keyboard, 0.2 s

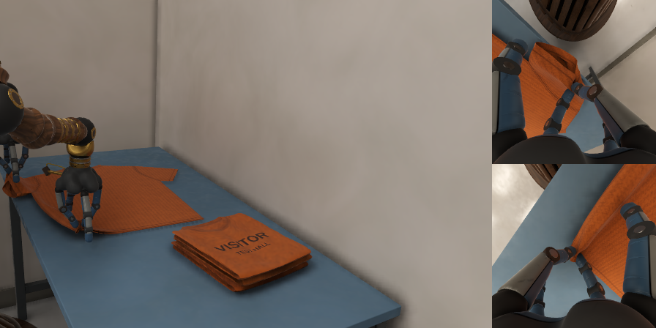R -464 637 1345, -4 100 -3, 84 5 54, 0, tips 0 -7 179, 116 0 177, 0 12 179, -115 0 177. L -830 612 1705, 0 100 0, -84 0 -54, 0, tips 0 6 180, 115 0 177, 0 -12 180, -115 0 177. Base. Camera 1489, 2 30 96, 100 -7 0

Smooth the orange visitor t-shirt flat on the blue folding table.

R> d4 r4 w3 k1 j2 L> d13 r16 w7
